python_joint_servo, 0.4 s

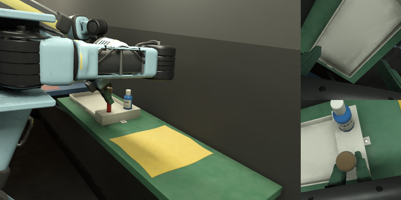R joints 112 7 -96 119 56 -97 112, 409 36 89, 51 1 -86, 0 -100 -2, 17. L joints 116 52 -83 113 93 -96 -4, 461 242 150, 0 0 -100, -91 -42 0, 110. Torso joints 421. Base. Camera -34 -761 401, 60 73 -32, 78 -62 7
right.servo_j([1.958, 0.118, -1.675, 2.074, 0.976, -1.690, 1.957])
right.gripper.move(0.017)
left.servo_j([2.023, 0.908, -1.452, 1.974, 1.630, -1.681, -0.071])
left.gripper.move(0.110)
torso.move(0.421)
base.move(0.000, 0.000, 0.000)

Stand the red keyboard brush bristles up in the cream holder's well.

right.servo_j([1.934, 0.113, -1.730, 2.061, 0.927, -1.655, 1.975])
right.gripper.move(0.010)
left.servo_j([2.026, 0.909, -1.450, 1.974, 1.632, -1.684, -0.070])
torso.move(0.420)
